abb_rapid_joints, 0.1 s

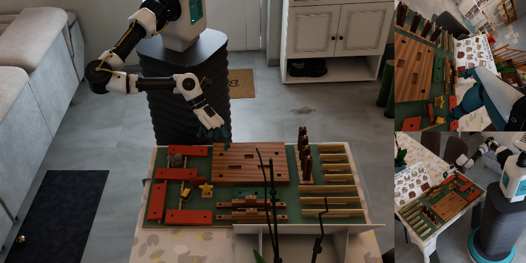R joints -23 74 131 29 -63 46, 386 -395 254, -2 -20 -98, 100 1 -2, 96, tips 15 -12 123, 24 105 124, 6 106 125, -10 40 66, -21 39 60. Torso joints 440. Base. Camera 1034 -1261 1254, -48 58 -66, 82 57 -9
MoveAbsJ [-23.3,74.5,131.2,29.2,-63.0,46.0], vmax, fine, tool0;
g_MoveTo 96.0;
Set_thumb [15.0,-12.3,123.0];
Set_index [23.7,105.4,124.3];
Set_middle [6.1,106.3,125.3];
Set_ring [-10.1,40.4,65.9];
Set_little [-21.4,39.0,59.7];
Set_torso [439.8];
Set_base [0.0,0.0,0.0];

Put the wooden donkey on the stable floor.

MoveAbsJ [-25.8,66.8,132.5,19.7,-67.0,46.9], vmax, fine, tool0;
Set_thumb [14.9,-12.0,123.1];
Set_index [23.1,105.6,124.3];
Set_middle [5.9,106.3,125.3];
Set_ring [-10.2,39.8,66.0];
Set_little [-20.8,38.6,59.4];
